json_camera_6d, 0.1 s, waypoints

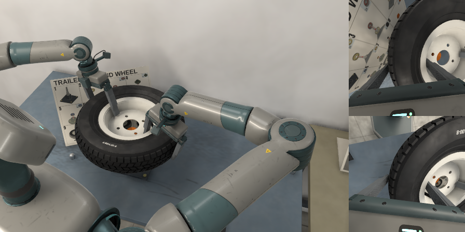R -50 100 1095, -20 57 80, -75 -62 25, 125. L -277 -33 1220, 18 78 59, 77 26 -58, 125. Base. Camera 1086, 1 -69 -72
{"right": {"position": [-0.050, 0.100, 1.095], "rotation": [-0.632, 0.548, -0.548, -0.748, -0.616, 0.247], "gripper": 0.125}, "left": {"position": [-0.277, -0.033, 1.220], "rotation": [0.610, -0.565, 0.556, 0.771, 0.261, -0.581], "gripper": 0.125}, "base": [0.000, 0.000, 0.000]}

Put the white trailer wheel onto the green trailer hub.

{"right": {"position": [-0.059, 0.097, 1.097], "rotation": [-0.624, 0.560, -0.545, -0.752, -0.618, 0.227], "gripper": 0.115}, "left": {"position": [-0.271, -0.028, 1.216], "rotation": [0.614, -0.567, 0.549, 0.764, 0.253, -0.594], "gripper": 0.115}, "base": [0.000, 0.000, 0.000]}
